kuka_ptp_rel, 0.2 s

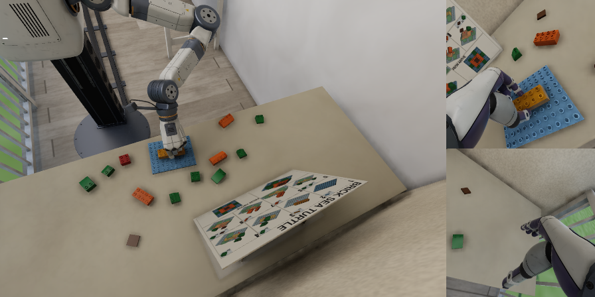R joints 97 35 -82 118 -116 92 -100, 514 -79 245, 0 0 -100, 100 0 0, 96, tips 15 -12 123, 21 106 124, 4 106 125, -13 107 122, -28 104 102. L joints 21 73 -38 121 41 -59 51, 484 340 32, 0 0 -100, -100 -2 0, 16, tips 15 -25 124, 16 -65 125, 6 -45 63, -10 -42 56, -22 -42 51. Torso joints 606. Base. Camera 853 347 738, -42 23 -88, 28 95 11

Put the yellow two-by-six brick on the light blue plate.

R: PTP_REL {A1 0.04, A2 0.02, A3 0.03, A4 0.10, A5 0.02, A6 0.05, A7 0.06}
L: PTP_REL {A1 0.30, A2 0.34, A3 0.17, A4 0.53, A5 0.19, A6 -0.68, A7 -0.02}
L: GRIP(0.8)
L: SET_thumb({thumb_x 0.3, thumb_y 8.6, thumb_z 2.7})
L: SET_index({index_x -1.5, index_y -9.3, index_z 3.5})
L: SET_ring({ring_x 0.1, ring_y -1.0, ring_z 0.3})
